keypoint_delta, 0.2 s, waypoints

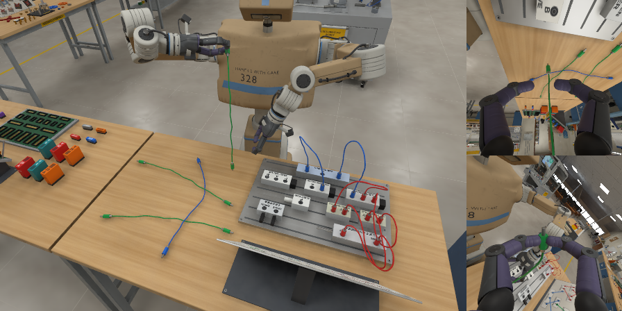R -26 343 842, 95 20 25, 32 -63 -71, 7, tips 0 -13 130, 0 10 130. L 48 695 797, -46 88 6, -14 0 -99, 30, tips 0 23 130, 0 -23 130. Base. Camera 871, -3 68 73, 100 4 0

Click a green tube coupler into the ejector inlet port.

R500500500503496496499504505t500516488i500478484 L492515499499499496500499505t500501500i500500500 B500500500
